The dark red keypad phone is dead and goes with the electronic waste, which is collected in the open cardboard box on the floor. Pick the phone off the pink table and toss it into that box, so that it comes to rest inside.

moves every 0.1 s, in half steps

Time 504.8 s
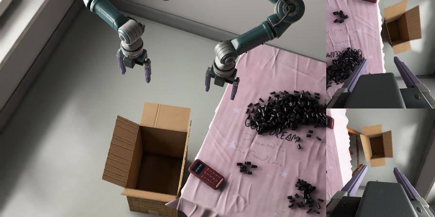C560 R467850483500600500408500539080e432782526 L538865474500600500408500539080e585784497

hold
R494496502 L497488482496492500500
R486488507 L491470457488480499500
R477480510 L485450425478466498500
R469474512 L479436399470456498500
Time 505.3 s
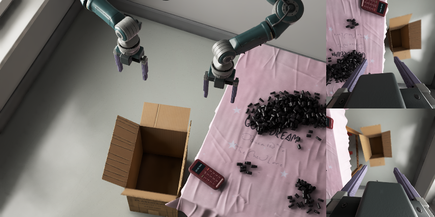C560 R464848485500600500408500539080e430781527 L536858464502599490403504523080e583783496

R463472515 L476428385468450498500
R461470515 L476426377466446498500
R461470517 L476428377466446496500
R465470516 L476434377466448496500
R465470516 L478440377466448496500
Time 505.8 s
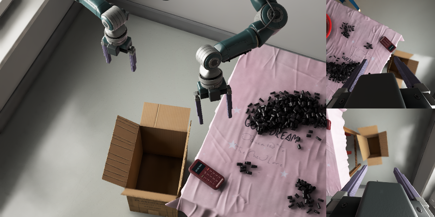C560 R454840489500600500408500539080e420777532 L530840433514593465403506476080e569782487

R467474514 L478452385468452498500
R471478512 L483464401474460498500
R477482510 L484478417478468497500
R484488507 L490490443484480499500
L496498472490490499500
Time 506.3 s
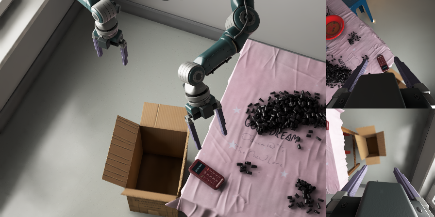C560 R448835491500600500408500539080e415775536 L527833413527585455414500448080e548779481

hold
hold
L498500500500502500500
hold
L500500500
L500502500
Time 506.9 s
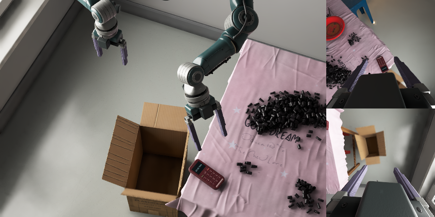C560 R448835491500600500408500539080e415774536 L527833413527585455414500448080e547779481

R500506500e500508500 L500508500e500508500
R500516500e500518500 L500516500e500518500
R500528500e500528500 L500528502e500530500
R500536500e500538500 L500538502e500538500
R500548500e500546500 L500548500e500544500
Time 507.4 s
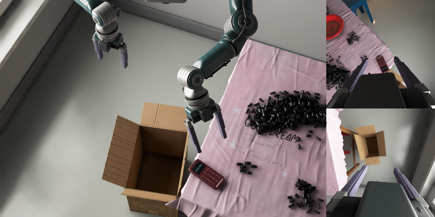C560 R448840491500600500408500539080e415780536 L527839413527585455414500448080e547784481

R500556500e502552500 L500556500e498550500
R500554500e502550500 L500552500e498550500
R500550500e500548500 L500550500e498548502
R502544500e500544500 L500544500e500544500
R500544500e500542500 L500544500e500542500
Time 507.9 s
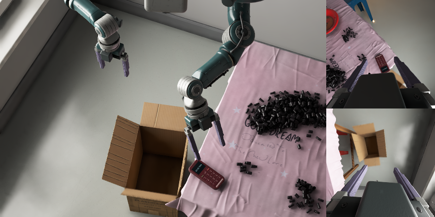C560 R448853491500600500408500539080e415792536 L527852413527585455414500448080e547796481

R500542500e500542500 L500542500e500542500
R500540500e500540500 L500540500e500542500
R500542500e500542500 L500542500e500542500
R500540500e500542500 L500542500e500542500
R500542500e500542500 L500542500e500542500
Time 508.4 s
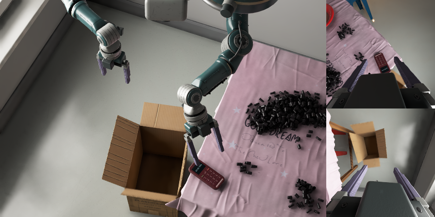C560 R448863491500600500408500539080e415802536 L527861413527585455414500448080e547807481

R500542500e500542500 L500542500e500542500
R500542500e500542500 L500540500e500542500
R500542500e500542500 L500542500e500542500
R500542500e500542500 L500542500e500542500
R500542500e500542500 L500542500e500542500
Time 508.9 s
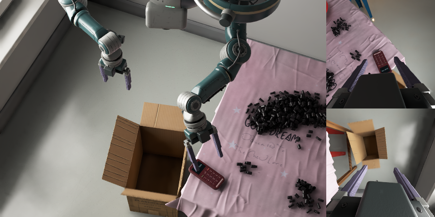C560 R448874491500600500408500539080e415813536 L527872413527585455414500448080e547817481

R500540500e500542500 L500540500e500540500
R500538500e500540500 L500540500e500540500
R500536500e500538500 L500538500e500538500
R500538500e500538500 L500538500e500538500
R500538500e500536500 L500536500e500538500
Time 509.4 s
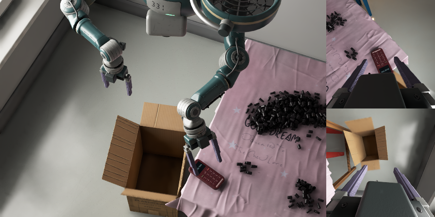C560 R448884491500600500408500539080e415823536 L527883413527585455414500448080e547827481

R500532500e498534500 L500532500e502536498
R500520500e498528498 L500522500e504530498
hold
hold
hold
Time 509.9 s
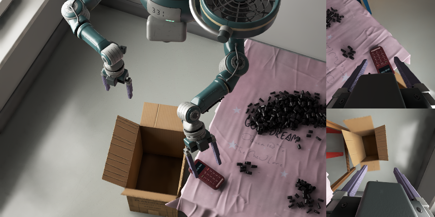C560 R449889491500600500408500539080e415828535 L527887413527585454414500448080e548833481

hold
hold
hold
L500518500
L498536498500498500500
L498548498
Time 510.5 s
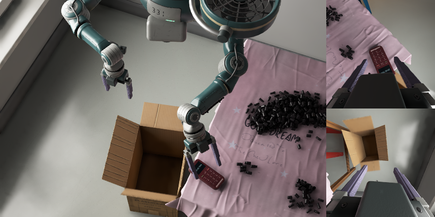C560 R449889491500600500408500539080e415828535 L527891413528585455415500448080e546834482

L498546500
L500536500
L500524500
hold
L500504500
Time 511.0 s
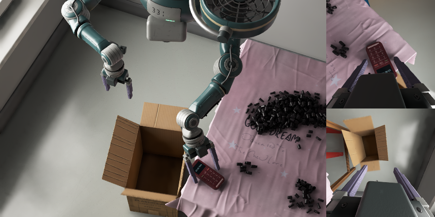C560 R449889491500600500408500539080e415828535 L526898413528585455415500448080e543837483

hold
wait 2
L500500500500500500460
L500500500500500500460
L500500500500500500460
hold
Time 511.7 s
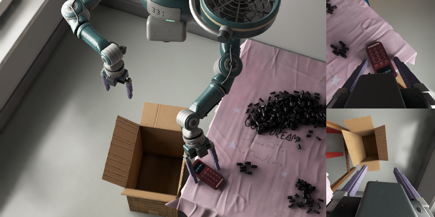C560 R448889491500600500408500539080e415828535 L526898413528585455415500448075e543837483

L500500500500500500460
L500500500500500500467
hold
hold
L500492502
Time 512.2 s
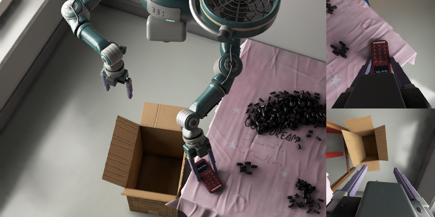C560 R448889491500600500408500539080e415828535 L526898412528585455415500448056e543837483

L500472502
L491446509
L479422519502502502500
L461424541506508502500
L444446564514516503500
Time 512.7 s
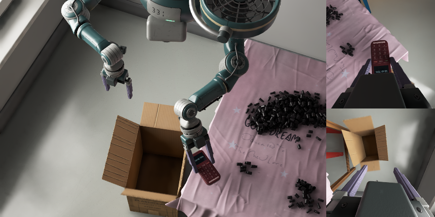C560 R448889491500600500408500539080e415828535 L524887415527585455414500449056e548832481

L431478581518522503500
L426504585520526503500
L424522587522526504500e480522507
L424538585522526504500
L429550581522526504500
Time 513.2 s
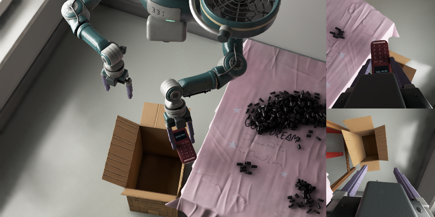C560 R448889491500600500408500539080e415828535 L507885435516592465406504467056e545835482

L435560575520526505500
L441572570520528505500
L446578564520526505500
L452586555520526505500
L459596549520526505500
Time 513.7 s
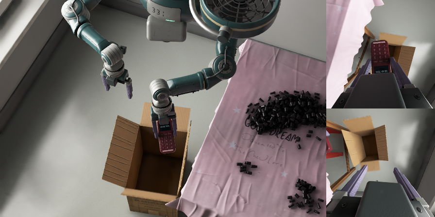C560 R448889491500600500408500539080e415828535 L491902453507598479401505490056e538842486

L469598538518526505500
L478594530518524505500
L485584521516520505500
L493570513512516505500
L496546504508512503500
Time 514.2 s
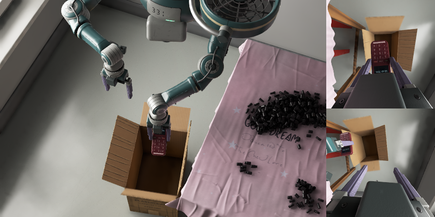C560 R448889491500600500408500539080e415828535 L485926462500600496401500512056e530848492

hold
L498504498
L500498498
hold
hold
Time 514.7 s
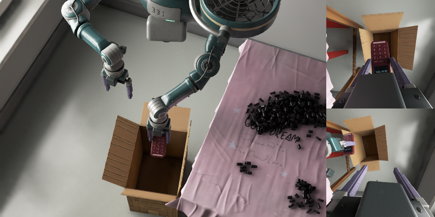C560 R448889491500600500408500539080e415828535 L485929462499600497401499515056e527848493

L490500525500500500525
L477498550
L472486562
L478472554e512510503
L484452535e514502497
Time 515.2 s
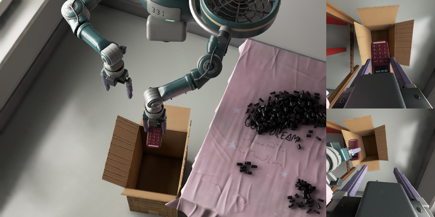C560 R448889491500600500408500539080e415828535 L480926472499600497401499515061e530851494

L491442521
L497442508
L500456502
L500474500
hold
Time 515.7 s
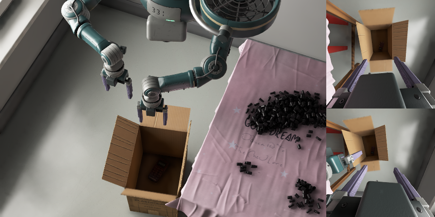C560 R448889491500600500408500539080e415828536 L479915474499600497401499515080e533849491

hold
hold
hold
hold
hold
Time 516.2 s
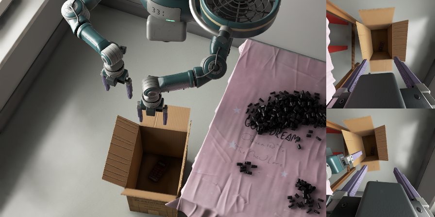C560 R448889491500600500408500539080e415828535 L479915474499600497401499515080e533848491

hold
hold
hold
hold
hold
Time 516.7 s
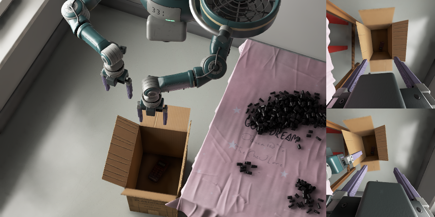C560 R448889491500600500408500539080e415828535 L479915474499600497401499515080e533848491

done
